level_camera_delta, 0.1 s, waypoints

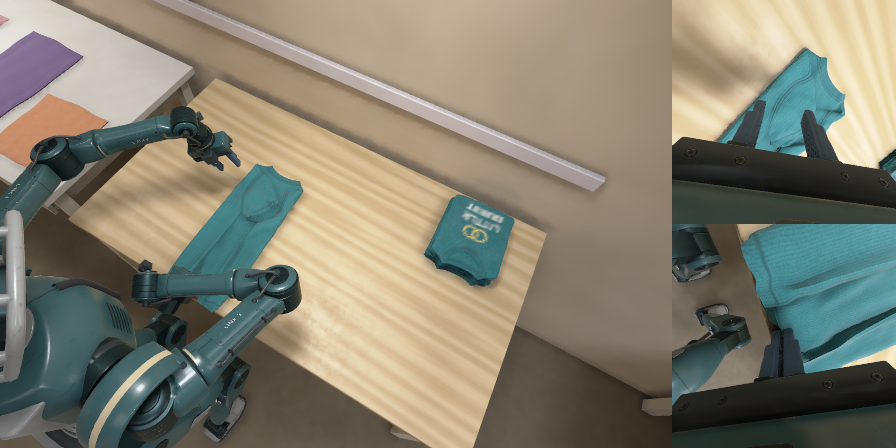R -360 1022 316, 16 96 24, 46 -29 84, 3. L -289 922 676, 30 95 10, 95 -31 7, 45. Base. Camera 1844, 3 89 46, 100 -3 0

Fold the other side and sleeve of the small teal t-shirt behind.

R489502480511500494502 L500500500501501501500 B499500500
